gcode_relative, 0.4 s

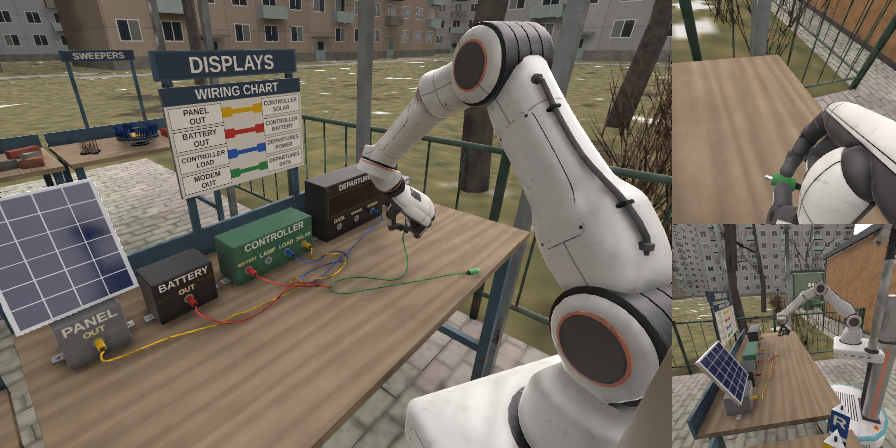R 731 -103 93, 36 0 -93, -29 -95 -12, 0, tips 24 51 154, 26 80 156, 9 64 89, -14 61 80, -31 59 73. Base. Camera -116 380 594, 85 -27 -44, -30 -95 -1

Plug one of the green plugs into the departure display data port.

G91 G1 X47.1 Y53.3 Z-23.7 A3.1 B-2.4 C24.3 S0.0
